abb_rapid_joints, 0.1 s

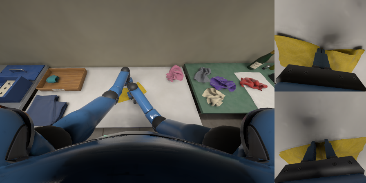R joints -32 17 78 -1 -88 10, 495 43 14, 11 5 -99, -38 93 0, 31. L joints -12 40 40 5 -87 -147, 606 88 15, -14 -6 -99, 38 -92 0, 2. Torso joints 717. Base. Head 0 60. Camera 96 0 826, 50 0 -87, 0 -100 0
T_ROB_R: MoveAbsJ [-32.4,17.2,77.7,-1.0,-88.1,10.1], vmax, fine, tool0;
T_ROB_R: g_MoveTo 30.6;
T_ROB_L: MoveAbsJ [-11.6,40.1,40.1,4.9,-87.3,-146.6], vmax, fine, tool0;
T_ROB_L: g_MoveTo 1.9;
Set_torso [716.6];
Set_base [0.0,0.0,0.0];
Set_head [0.0,60.0];

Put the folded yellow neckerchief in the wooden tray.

T_ROB_R: MoveAbsJ [-32.4,17.1,77.6,-1.0,-87.8,10.1], vmax, fine, tool0;
T_ROB_R: g_MoveTo 24.9;
T_ROB_L: MoveAbsJ [-11.6,40.3,39.4,4.9,-86.9,-146.6], vmax, fine, tool0;
T_ROB_L: g_MoveTo 0.0;
Set_base [-0.2,0.0,0.0];
